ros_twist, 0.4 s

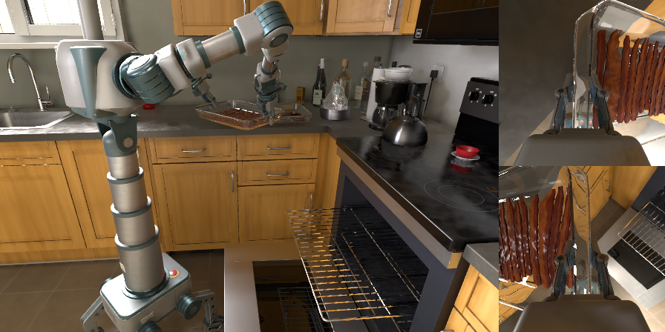R 583 -189 1025, 46 27 -84, 1 -95 -30, 26. L 590 185 1033, 49 -27 -83, 0 -95 31, 26. Base. Camera -374 -961 1347, 67 62 -41, 68 -73 0

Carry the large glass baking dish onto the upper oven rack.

right_twist: {linear: {x: 0.003, y: 0.011, z: 0.000}, angular: {x: -0.01, y: 0.00, z: 0.00}}
right_gripper: {position: 0.000}
left_twist: {linear: {x: 0.003, y: 0.010, z: -0.004}, angular: {x: -0.01, y: 0.00, z: 0.00}}
left_gripper: {position: 0.000}
cmd_vel: {linear: {x: -0.007, y: -0.020}, angular: {z: -0.115}}
